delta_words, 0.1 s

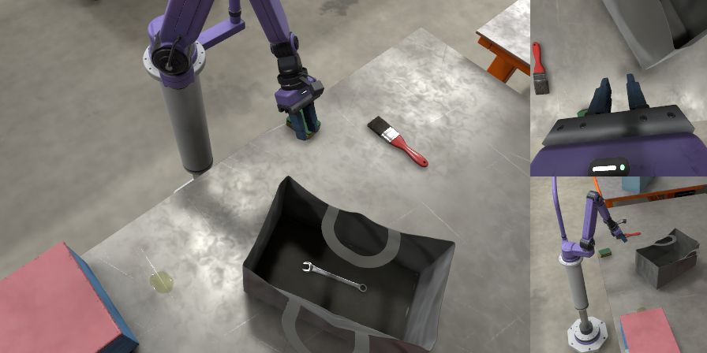R 121 802 597, 30 86 -42, -72 -9 -68, 30. Camera 1045, 2 86 50, 100 -2 0

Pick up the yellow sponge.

R right 4 down 24 away 50 tipnear 6 open 40
